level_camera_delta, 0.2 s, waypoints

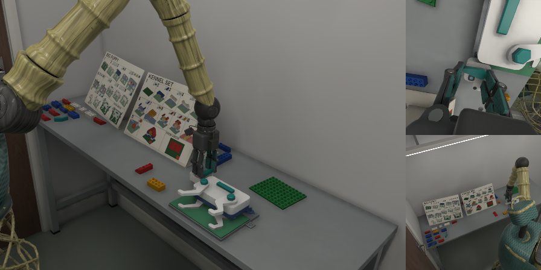R 30 704 1207, 0 100 0, -76 0 -65, 48. Base. Camera 781, 1 43 90, 100 -3 0

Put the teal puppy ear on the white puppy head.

R500507500500500500492
